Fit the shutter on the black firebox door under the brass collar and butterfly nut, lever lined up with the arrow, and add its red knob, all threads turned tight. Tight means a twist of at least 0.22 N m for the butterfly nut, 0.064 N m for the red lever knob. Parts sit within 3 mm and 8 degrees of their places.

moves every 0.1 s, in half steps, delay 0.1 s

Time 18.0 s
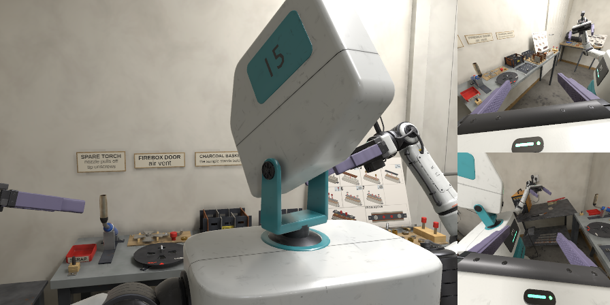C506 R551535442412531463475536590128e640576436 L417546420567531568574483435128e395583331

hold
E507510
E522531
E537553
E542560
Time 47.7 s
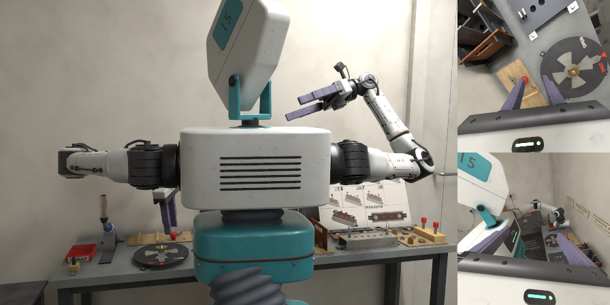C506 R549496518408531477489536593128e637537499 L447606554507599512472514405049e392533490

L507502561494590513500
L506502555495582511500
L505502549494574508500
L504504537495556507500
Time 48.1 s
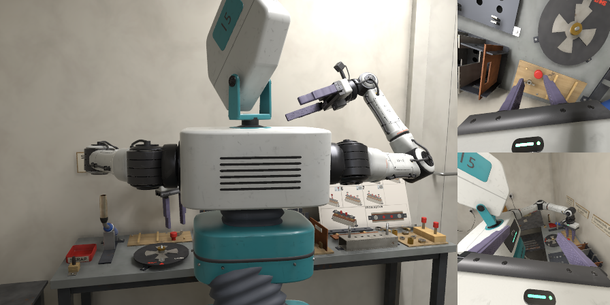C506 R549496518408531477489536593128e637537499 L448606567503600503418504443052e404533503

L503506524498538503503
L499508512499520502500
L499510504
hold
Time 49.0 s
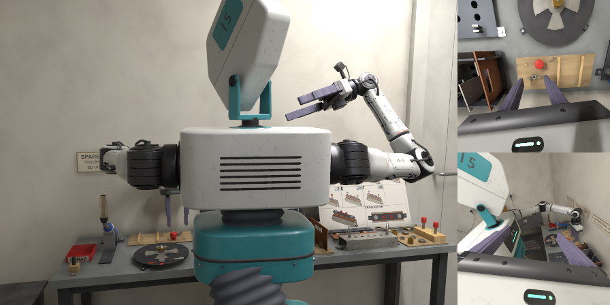C506 R549496518408531477489536593128e637537499 L449608573500600500404500472055e412534508

L500528500500496500500e499506497
L500536500e503510499
L500532500e503514499
L500526500e501510498
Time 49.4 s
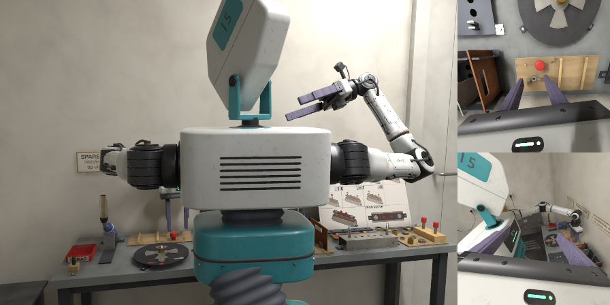C506 R549496518408531477489536593128e637537498 L449613573500600500405500470055e412535508

L500518500
L500508500
hold
hold
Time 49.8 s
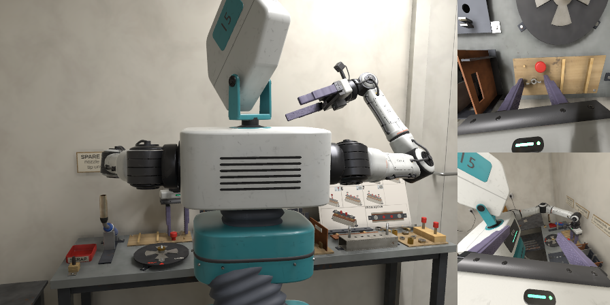C506 R549496518408531477489536593128e637537499 L449617573500600500405500470055e413537508

L500500500500500500460
L500500500500500500460
L500500500500500500460
hold
L500500500500500500460
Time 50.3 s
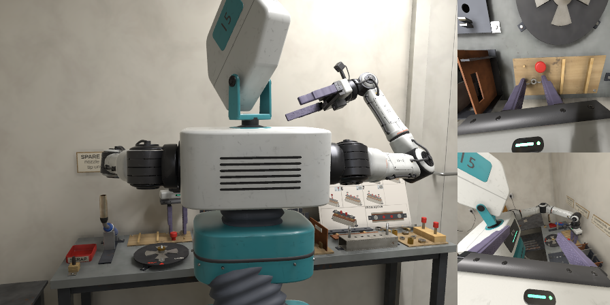C506 R549496518408531477489536593128e637537499 L449617573500600500405500470040e413537508

L500500500500500500490
L500500500500500500490
L500500500500500500490
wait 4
L500484500
L500468500500494500500
L498454492500466500500
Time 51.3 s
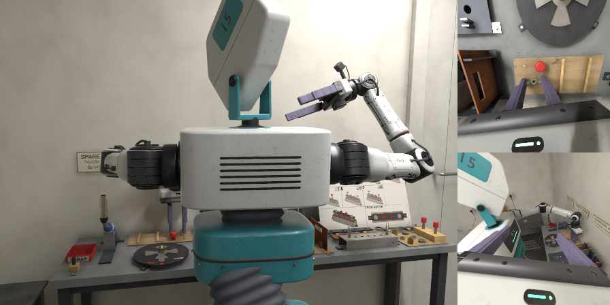C506 R549496518408531477489536593128e637537499 L449615573500600500405500469040e412536508

L498448479500438500500
L493454457500418500500
L491470436500408500500
L489486424498404499500
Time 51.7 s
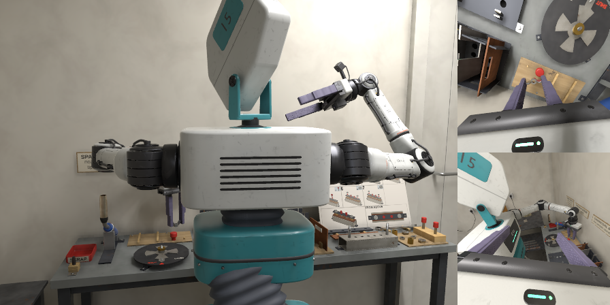C506 R549496518408531477489536593128e637537499 L448605566500600501431500427040e407532505

L489496420498402499500
L491502418498402499500
L491502418498402499500
L489500420498402499500e459498450
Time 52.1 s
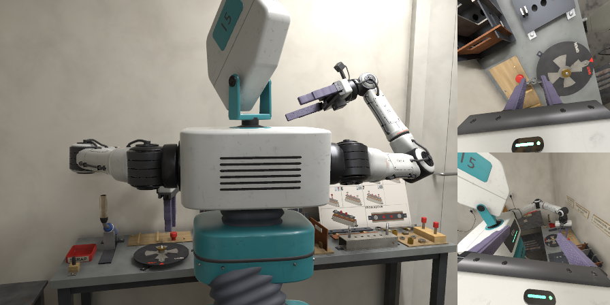C506 R549496518408531477489536593128e637537499 L446604548500600501499501400040e395531494

L489500420498402499500e462492450
L490502426498410499500
L491504436498420499500
L494508452498438499500
